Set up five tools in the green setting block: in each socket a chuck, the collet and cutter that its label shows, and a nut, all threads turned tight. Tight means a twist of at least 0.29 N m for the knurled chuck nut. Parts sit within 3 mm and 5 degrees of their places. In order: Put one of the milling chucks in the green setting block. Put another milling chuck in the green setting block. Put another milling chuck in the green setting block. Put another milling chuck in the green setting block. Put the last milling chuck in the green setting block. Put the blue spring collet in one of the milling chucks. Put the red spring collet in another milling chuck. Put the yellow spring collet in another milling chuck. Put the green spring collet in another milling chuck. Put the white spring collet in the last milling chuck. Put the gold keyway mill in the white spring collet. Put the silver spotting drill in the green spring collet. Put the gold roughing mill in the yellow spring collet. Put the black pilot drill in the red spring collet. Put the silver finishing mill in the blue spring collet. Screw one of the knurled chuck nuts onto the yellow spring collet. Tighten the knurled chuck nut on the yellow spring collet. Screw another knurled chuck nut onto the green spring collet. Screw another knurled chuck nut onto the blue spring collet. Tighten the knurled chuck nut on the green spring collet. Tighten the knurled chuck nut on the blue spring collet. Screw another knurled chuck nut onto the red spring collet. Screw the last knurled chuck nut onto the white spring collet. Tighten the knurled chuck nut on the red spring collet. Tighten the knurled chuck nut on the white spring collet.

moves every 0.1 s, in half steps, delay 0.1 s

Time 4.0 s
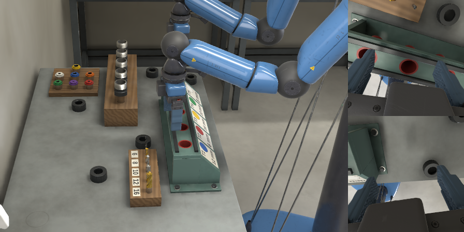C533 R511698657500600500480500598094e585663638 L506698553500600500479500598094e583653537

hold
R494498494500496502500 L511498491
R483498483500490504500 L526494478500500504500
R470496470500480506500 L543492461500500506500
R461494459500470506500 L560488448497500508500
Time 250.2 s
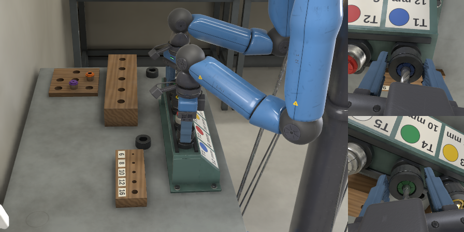C533 R510700599500600500571500430056e588655603 L515699536500600500506500400056e578656489

R500498500500398500500 L500500500500408500500
R500498500500398500500 L500500500500408500500
R500500500500400500500 L500500500500408500500
R500500500500400500500 L502500500500408500500
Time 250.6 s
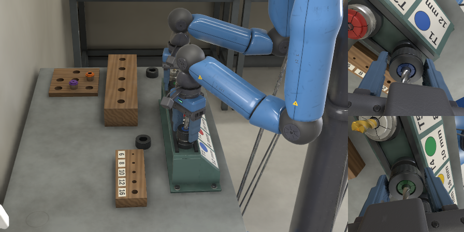C533 R510699599500600500600500501056e588655603 L515699536500600500570500429056e578656489

R500500500500398500500 L502498500500408500500
R500500500500398500500 L500498500500408500500
R500500500500400500500 L498500500502408500500
R500500500500400500500 L500500500502408500500
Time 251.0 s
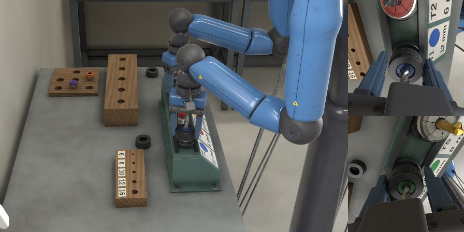C533 R510700599500600500571500570056e588655603 L515699536500600500600500491056e578656489

R500498500500400500500 L502500500500408498500
R500498500500398500500 L500500500500408498500
R500500500502398500500 L500500500500406500500
R500500500502400500500 L500500500500408500500
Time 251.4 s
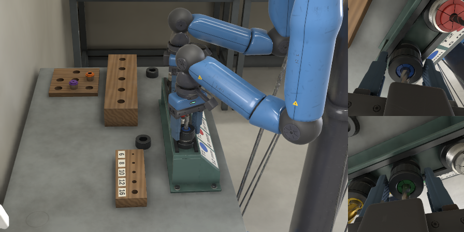C533 R510699599500600500501500600056e588655603 L515699536500600500581500559056e578656489

R500500498500406498483 L500498500500414500484
R500500500500440500500 L500498500500446500500
R500500500500478500500 L500500500500480500500
hold
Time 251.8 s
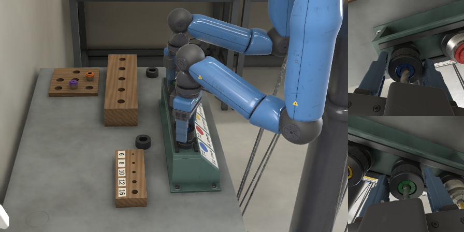C533 R510700599500600500441500581056e588655603 L515699536500600500535500594050e578656489

hold
hold
hold
R500498500500546500500 L500500500500542500500
R500498500500592500500 L500500500500586500500
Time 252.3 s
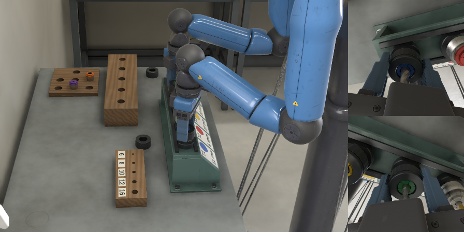C533 R510700599500600500444500583049e588655603 L515699536500600500537500593049e578656489

R500498500500608500500 L500500500500598500500
R500498500500608500500 L500500500500598500500
R500498500500608500500 L500500500500598500500
R500498500500610500500 L500500498500598500500
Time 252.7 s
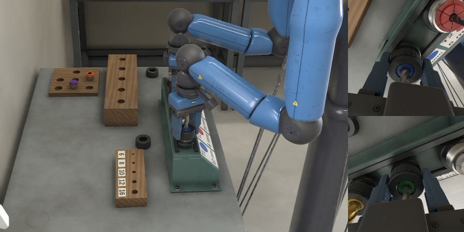C533 R510700599500600500522500598049e588655603 L515699536500600500590500543049e578656489

R500498500500610500500 L500500498500600500500
R500498500500608500500 L498500498500600500500
R500498500500608500500 L498500498500600500500
R500498500500610500500 L498500500500598502500
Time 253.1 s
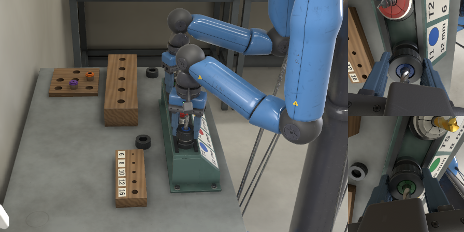C533 R510700599500600500587500549049e588655603 L516699536500600500595500468049e578656489

R500498500500610500500 L498500500500598502500
R500498500500610500500 L498500500500600500500
R502498500500610500500 L498500500500600500500
R502498500502612500500 L498500500500602500500
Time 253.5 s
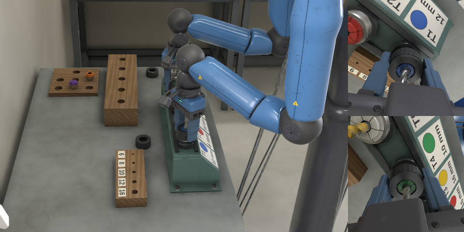C533 R509700599500600500595500469050e588655603 L516699536500600500548500412050e578656489

R502500500500612500500 L500500500500602500500
R502500500500604500500 L500500500500596500500
R502500500500566500500 L502500500500560500500
L502500500500522500500
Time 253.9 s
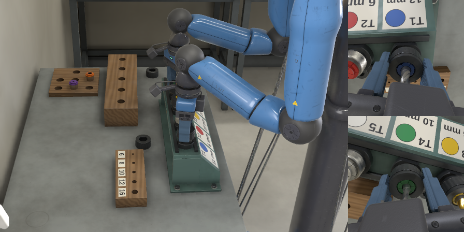C533 R509700599500600500548500412050e588655603 L515699536500600500481500402050e578656489

R502500500500506500500
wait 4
L502500500
hold
hold
R502500500500520500500
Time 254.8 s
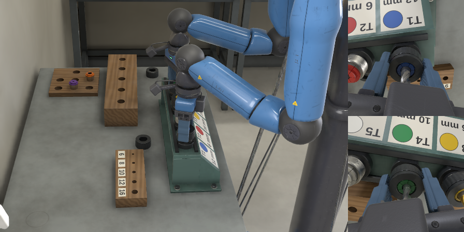C533 R509700599500600500544500410049e588655603 L515699536500600500478500402049e578656489

R502500500500534500500
R500500498500524500500
R500500498500512500500
hold
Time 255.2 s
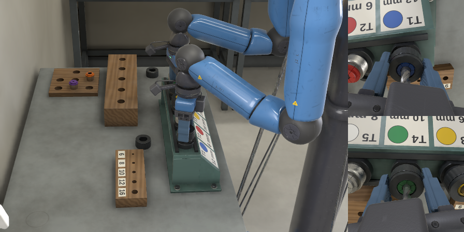C533 R510700599500600500530500405050e588655603 L515699536500600500478500402049e578656489

hold
R502500500500504500514 L502500500500504500515
hold
hold
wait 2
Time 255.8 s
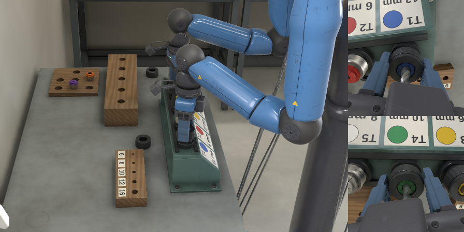C533 R510700599500600500529500404060e588655603 L515699536500600500477500403051e578656489

hold
R498486500 L500486500
R498464500 L500464500
R496452500499498508500 L494452502502494502500
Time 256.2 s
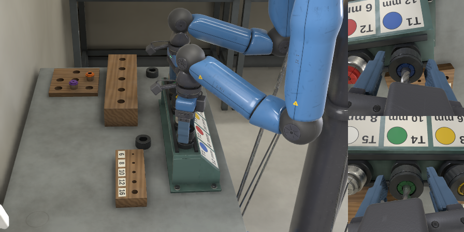C533 R510699599500600500528500404064e588655603 L516698536500600500476500403064e578656489

R494452500500492522500 L484454505506484506500
R492452501500488530500 L469472510506476506500
R491446507502486530500 L453496515502470502500
R482442521504484524500 L445516516498466498500
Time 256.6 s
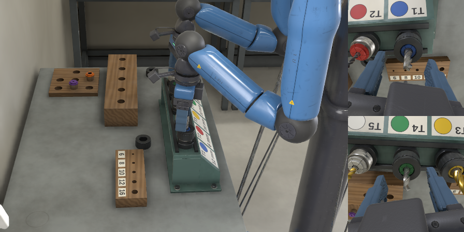C533 R508688599486599500533504406064e592655603 L512689537497600503487502401064e576656491

R469440540509480517500 L445526516498464496500
R458458559512474507500 L449530516498464496503
R451490573514472497500 L453532517500466498500
R452516579515470491503 L458532521500466500500
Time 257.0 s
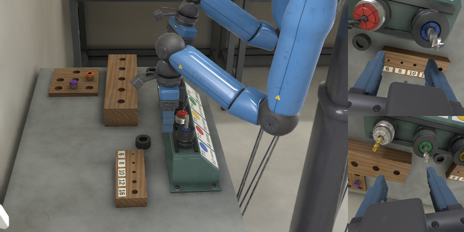C533 R502676608473596502546515413064e590655601 L500694541499600501514501401064e566656498

R456532577513470489500 L466530526500464500500
R463542574511470487500 L472530528500464500500
R469544570509468485500 L476530530500464500500
R473544570505466484500 L477530534502464500500
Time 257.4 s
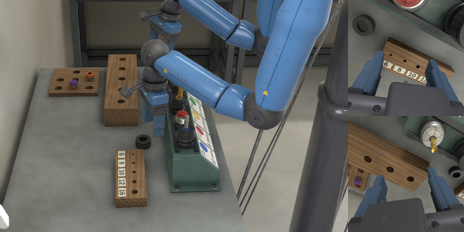C533 R492682625480598505567517427067e575656602 L492702546499600500540501409067e559655503

R477546571503466486500 L479530537502464500500
R483546571503468486500 L483530541500464500500
R487544571501468486500 L487530545500464502500
R491544574499466488500 L489532547502466502500
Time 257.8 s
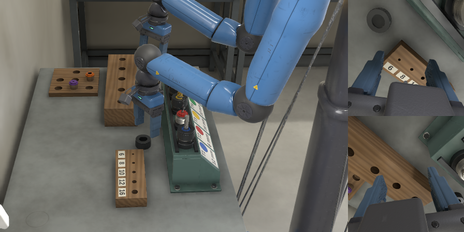C533 R487692641490599504584510447067e564655608 L487709554500600500564501423067e553653508

R494544578499466490500 L490534549502466500500
R496546582499466492500 L492536552502464500500
R500550586500466494500 L492540552500466500500
R502550588502466498500 L495538540500472500500
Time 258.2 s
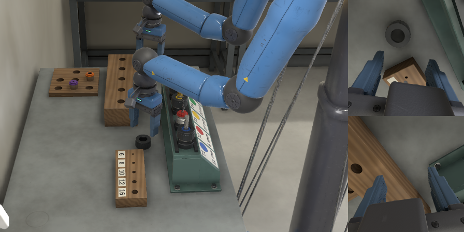C533 R486703658498600501596502471067e554653616 L485717565499600501583501444067e547651514

R504550590502466500500 L498530522500480498500
R506550589502470500500 L499518508500488498500
R506552583502472500500
R503548564500476500500
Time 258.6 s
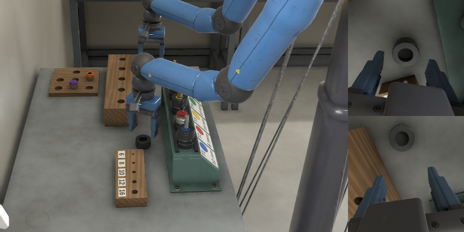C533 R486715678500600501600501496067e548648626 L484723571500600500591500458067e543648519

R503538538500484500500
R501524516500492500500
hold
R500500500
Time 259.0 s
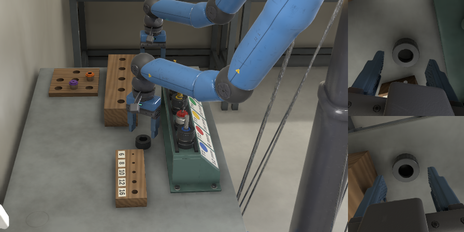C533 R487723688500600500600500509067e543644634 L484723571500600500591500458067e543648519

hold
hold
R500514498 L500514500
R500528498 L500530500
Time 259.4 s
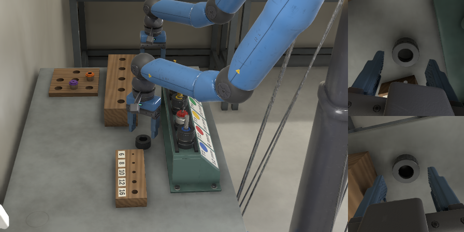C533 R487723688500600500600500509067e543644634 L484723571500600500591500458067e543648519

R500536498 L500538500
R500540498 L498540500
R500534498 L500532498
R500522500 L500522498
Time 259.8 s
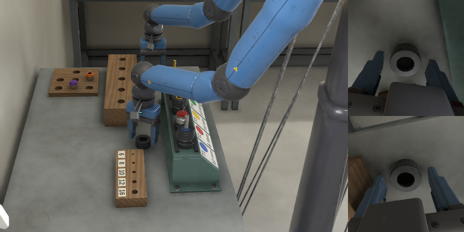C533 R487731688500600500600500509067e541642636 L484731571500600500591500458067e541647521

R500510500 L500510500
hold
hold
R502498500500500500471 L502500500500500500471
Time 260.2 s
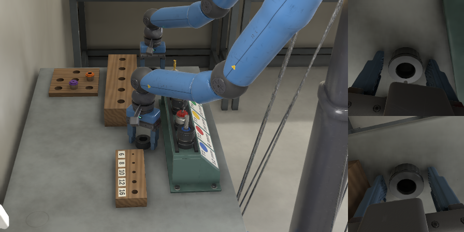C533 R487734688500600500600500509067e539641638 L484734571500600500591500458067e540646522

hold
R500500500
hold
hold
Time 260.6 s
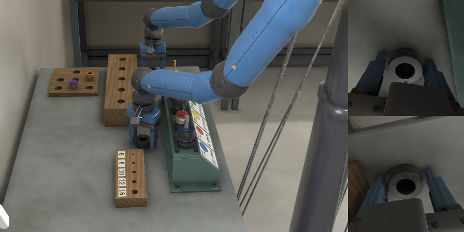C533 R487734688500600500600500509054e539641638 L484735571500600500591500458053e540646522

hold
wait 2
R500476496502494500500 L500474500500494500500
R503452490502488500500 L500448500502488500500
R508436474502478500500 L502426498504480498500
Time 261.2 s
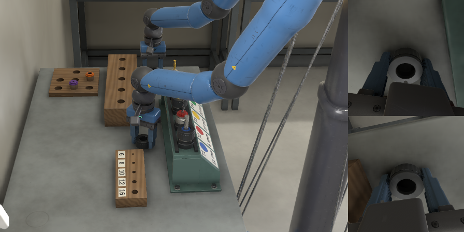C533 R487733687500600501599500511049e540642636 L484733571500600500592500460050e541647521

R515428457504472500500 L506412496506472498500
R520432443506468500500 L508406497508466499500
R521440435506464500500 L510410497508464499500
R521448435504464500500 L510416497508464499500
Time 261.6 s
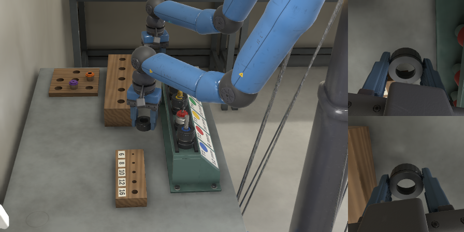C533 R490718679499600504595500530049e550650625 L485714571500600505598501479049e546650516

R521454437504464500500 L512420495506466500500
R518456439504464500500 L516424495506466500500
R518458441504464502500 L523428494508464501500
R518458443504464502500 L529430488508464503500
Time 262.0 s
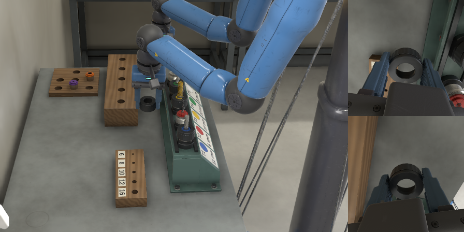C533 R494707665497600507583499555049e561654614 L488696570498599510600502506049e550652513

R518458441504464502500 L535430482508464503500
R516458441504466504500 L546438477508464503500
R516458441502466504500 L556446472506466502500
R518458439502464502500 L568458469506466502500
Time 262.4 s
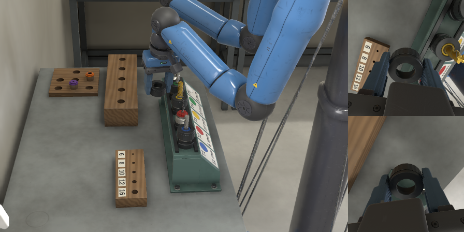C533 R498698652492599509565499576049e570656606 L496681566492598515594503534049e556654508

R519456437502464502500 L575472465506468502500
R519452433502466504500 L560492470504476502500
R521450429502466504500 L537508481502484502500
R521452429502466504500 L517512491
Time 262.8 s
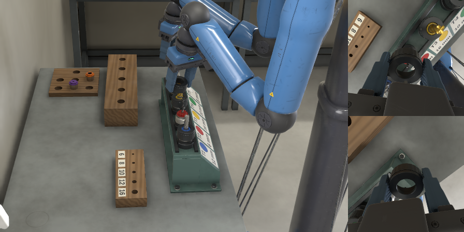C533 R502688638487599508542498591049e578656601 L511675559486598517584503555049e567656499

R519458431502468504500 L504504498500498500500
R514476447500476504500
R509496465500486502500
R505504482500492500500
